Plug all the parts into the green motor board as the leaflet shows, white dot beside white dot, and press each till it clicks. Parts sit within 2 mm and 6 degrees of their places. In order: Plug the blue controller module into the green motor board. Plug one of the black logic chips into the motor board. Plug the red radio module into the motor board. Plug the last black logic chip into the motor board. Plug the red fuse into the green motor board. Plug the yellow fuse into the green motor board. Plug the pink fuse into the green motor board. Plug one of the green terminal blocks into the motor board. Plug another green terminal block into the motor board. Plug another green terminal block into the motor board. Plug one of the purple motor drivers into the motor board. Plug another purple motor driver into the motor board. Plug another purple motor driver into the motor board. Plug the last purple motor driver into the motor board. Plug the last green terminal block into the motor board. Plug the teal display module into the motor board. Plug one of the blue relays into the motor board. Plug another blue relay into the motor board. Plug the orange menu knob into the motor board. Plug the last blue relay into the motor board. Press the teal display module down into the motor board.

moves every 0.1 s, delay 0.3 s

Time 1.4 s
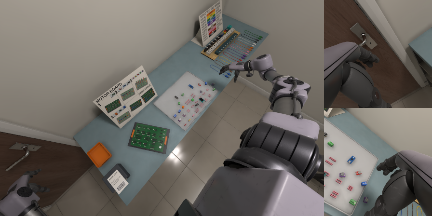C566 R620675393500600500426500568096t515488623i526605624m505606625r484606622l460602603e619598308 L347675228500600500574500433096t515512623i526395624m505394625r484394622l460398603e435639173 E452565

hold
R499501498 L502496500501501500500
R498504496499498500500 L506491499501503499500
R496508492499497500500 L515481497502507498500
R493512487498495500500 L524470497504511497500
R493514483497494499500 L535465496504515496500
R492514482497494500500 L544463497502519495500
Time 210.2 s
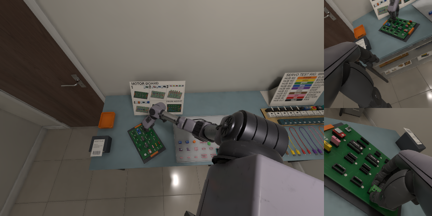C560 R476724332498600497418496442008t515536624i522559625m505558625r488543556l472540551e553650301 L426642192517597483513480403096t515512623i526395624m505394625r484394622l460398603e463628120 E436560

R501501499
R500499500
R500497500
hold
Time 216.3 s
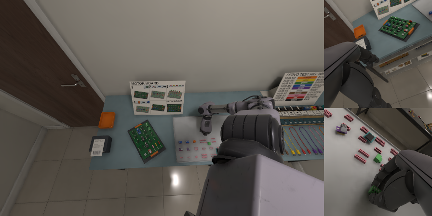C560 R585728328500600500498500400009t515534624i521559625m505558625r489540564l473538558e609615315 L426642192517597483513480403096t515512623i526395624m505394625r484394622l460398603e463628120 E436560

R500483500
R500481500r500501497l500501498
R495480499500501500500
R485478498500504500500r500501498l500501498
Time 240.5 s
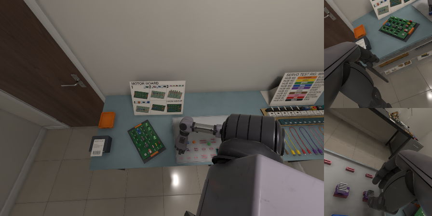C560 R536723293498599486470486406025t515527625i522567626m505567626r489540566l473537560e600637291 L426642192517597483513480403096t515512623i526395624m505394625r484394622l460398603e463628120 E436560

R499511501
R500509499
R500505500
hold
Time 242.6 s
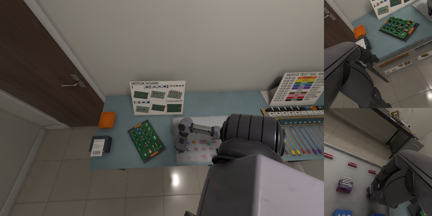C560 R535728294498599486470486406001t514538624i521559627m505550623r489540564l473537558e597640289 L426642192517597483513480403096t515512623i526395624m505394625r484394622l460398603e463628120 E436560

R500501503482500499500t506527488r500500497l500500498
R499501502482500499500t505524489l500500498
R499501502482500499500t505526488i498478491r500501497l500501498
R499501502482500499500l500501498
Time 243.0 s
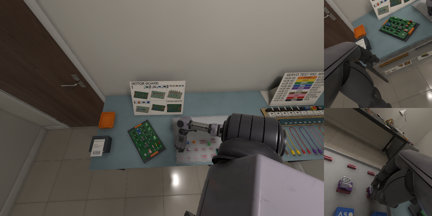C560 R535728294499597476470477407001t514539624i522560627m505550623r489540560l473537556e594640293 L426642192517597483513480403096t515512623i526395624m505394625r484394622l460398603e463628119 E436560

R499501501488500500500t506529487i498476490m500494497l500501498
Rt507531484i498474488m500493496r500501499
Rt507533483i498472488m500492496r500502499l500501499
R499500498i498472487
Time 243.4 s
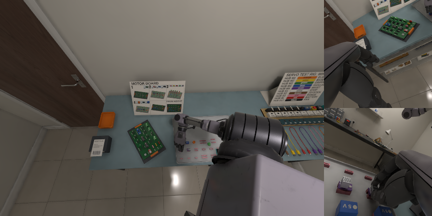C560 R535728295500588452469454416000t513540624i522560627m505550623r488541557l473538553e583644299 L426642192517597483513480403096t515512623i526395624m505394625r484394622l460398603e463628120 E436560

R499500498501500500500t507532483m500493496l500501499
R500499497507500500500
R500497495514500501500
R500496495518500501500
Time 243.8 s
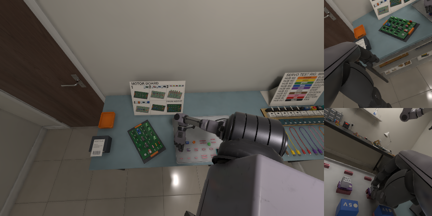C560 R535728295499586449470452418000t513540624i522561627m505550623r488542556l472539551e581644299 L426642192517597483513480403096t515512623i526395624m505394625r484394622l460398603e463628120 E436560

R500495495519500501500t507531484m500494497l500501500
R500495496518500501500
R500494497516500501500t507524489i498476490m500498499
R499489498510500501500t506522491i498477491m500499500
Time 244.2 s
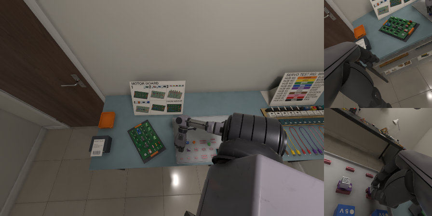C560 R535727294499595469470470409000t514541624i522560627m505549623r488543556l472540551e590642296 L426642192517597483513480403096t515512623i526395624m505394625r484394622l460398603e463627119 E436560

R499484499
R500482501
R499482501500501500500
R492480504499504500500
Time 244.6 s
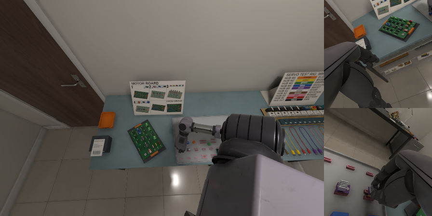C560 R535724293498599487470487405000t514540624i522560627m505550624r488543556l472541551e599638290 L426642192517597483513480403096t515512623i526395624m505394625r484394622l460398603e463627120 E436560

R482479509499508500500
R466484517500515500500
R453491522500521501500t506524489i498476490
R446496526500524501500
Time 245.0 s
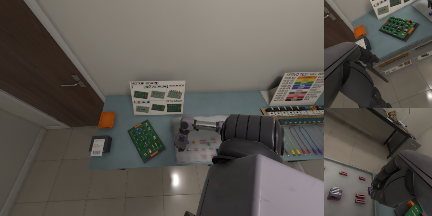C560 R533715295498599487467487407000t514540624i522560627m505550624r488543556l472541551e603633295 L426642192517597483513480403096t515512623i526395624m505394625r484394622l460398603e463627120 E436560

R444499528500525500500t507527487i498475489m500497499
R442500528500526500500t507530485i498473488m500496498
R443501527500526501500t507531484i498472487m500495497
R445501527501525501500
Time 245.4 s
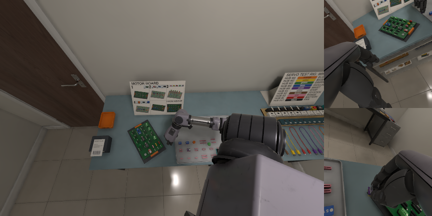C560 R513712305494599488440487421000t514540624i522560627m505550624r488543556l472541551e597636300 L426642192517597483513480403096t515512623i526395624m505394625r484394622l460398603e463628120 E436560

R443501528501526500500m500496498
R444502527501525500500
R447506525501524500500
R459511519501518500500
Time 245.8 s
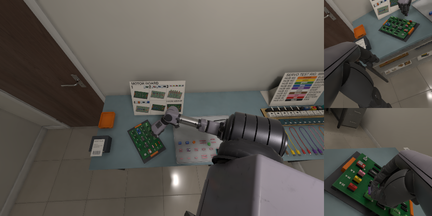C560 R492712315490599490418486444000t514540624i522560627m505549623r488543556l472541551e582645298 L426642192517597482513480403096t515512623i526395624m505394625r484394622l460398603e463628120 E436560

R473514512501512500500
R488510505501506500500
R497504501
R500501500i498471486m500497498
